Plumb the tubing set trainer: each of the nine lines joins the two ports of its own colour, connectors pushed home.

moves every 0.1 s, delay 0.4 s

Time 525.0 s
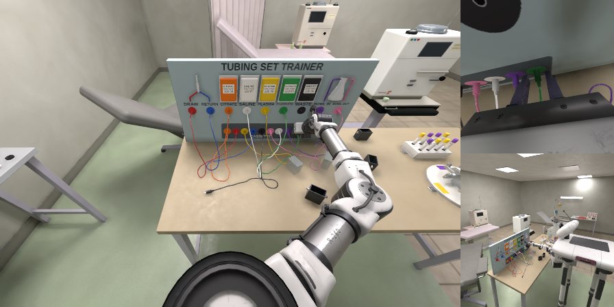C545 R586641428500575567600500500033e572590300 E500545

R500447472
R499441470
R497441468
R490445466499499500500
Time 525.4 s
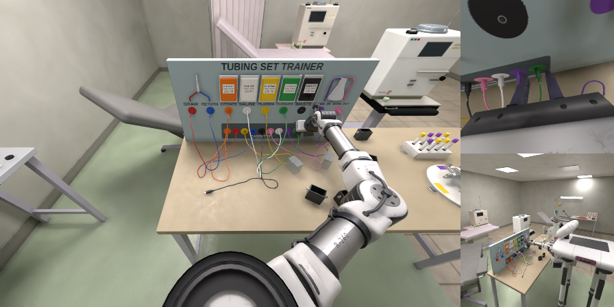C545 R587634424500575567600500500033e575587296 E500545

R480452463498497499500
R464469461495491497500
R452488460491484496500
R444506462488476495500
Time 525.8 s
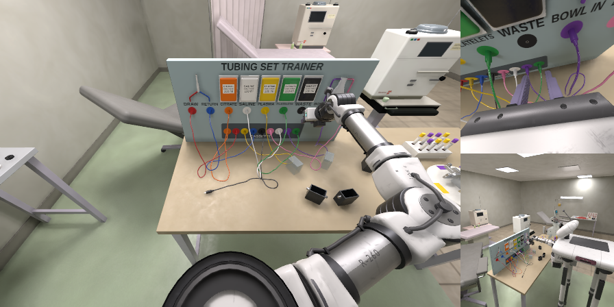C545 R586611412500574567600500500033e581575284 E500545

R443517466487471495500
R442523469488468496500
R442525470490467497500
R442526470491466499500
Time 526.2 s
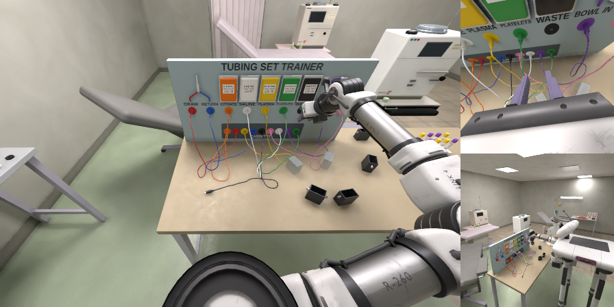C545 R568600394492581558598495520033e584565271 E500545

R443526470492465500500
R443525471494465503500
R443524471496466505500
R443524471497467506500
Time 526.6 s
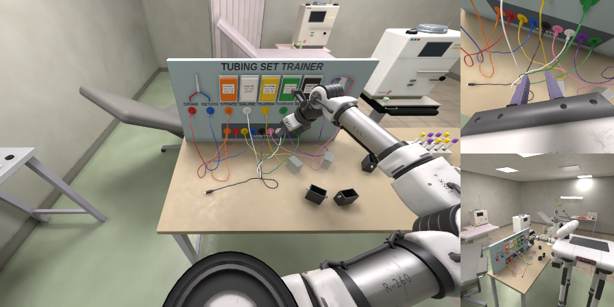C545 R545610382475589539579496561033e584568273 E500545

R443523470498467508500
R444523470500467510500
R445523471501468512500
R445525472502469513500
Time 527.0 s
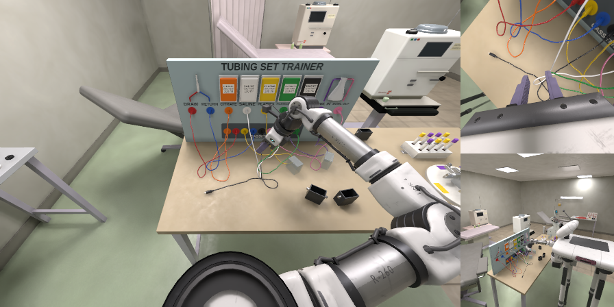C545 R522619370457589517543503590033e584578278 E500545

R446527473503472513500
R453530476503480511500
R463532480502488507500
R478530488501495503500
